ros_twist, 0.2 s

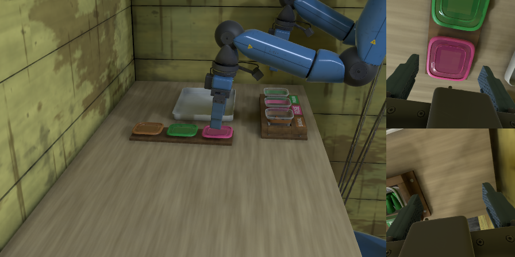R 354 -264 107, 17 -3 -99, -9 -100 1, 94. L 520 165 63, 12 -1 -99, -4 -100 0, 94. Base. Camera 444 1363 520, 11 -92 -38, -99 -12 -1

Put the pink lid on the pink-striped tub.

right_twist: {linear: {x: 0.000, y: 0.000, z: 0.000}, angular: {x: 0.00, y: 0.00, z: 0.00}}
right_gripper: {position: 0.094}
left_twist: {linear: {x: 0.001, y: 0.000, z: -0.057}, angular: {x: 0.00, y: 0.00, z: 0.04}}
left_gripper: {position: 0.094}
cmd_vel: {linear: {x: 0.000, y: 0.000}, angular: {z: 0.00}}
